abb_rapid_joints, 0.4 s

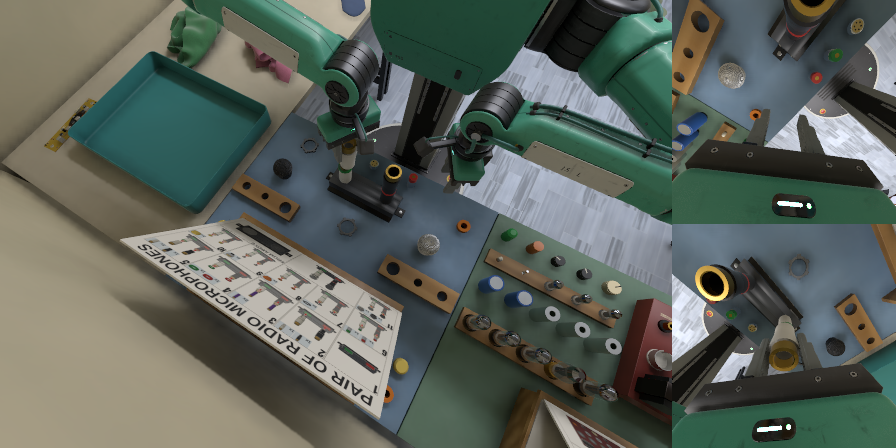R joints 111 25 -104 122 -77 77 -146, 424 -43 179, 1 -1 -100, 86 -51 1, 39. L joints 99 49 -97 142 94 -86 33, 351 170 146, 0 0 -100, -86 -51 0, 40. Torso joints 581. Base. Camera 735 149 745, -26 -21 -94, -54 84 -4
T_ROB_R: MoveAbsJ [111.3,25.5,-103.7,122.4,-76.7,76.8,-146.2], vmax, fine, tool0;
T_ROB_R: g_MoveTo 39.1;
T_ROB_L: MoveAbsJ [99.3,48.9,-96.7,142.3,93.6,-85.5,33.2], vmax, fine, tool0;
T_ROB_L: g_MoveTo 40.4;
Set_torso [581.5];
Set_base [0.0,0.0,0.0];

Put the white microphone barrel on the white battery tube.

T_ROB_R: MoveAbsJ [110.9,26.7,-104.3,124.1,-77.7,76.4,-145.8], vmax, fine, tool0;
T_ROB_R: g_MoveTo 29.3;
Set_base [0.3,-0.1,0.0];
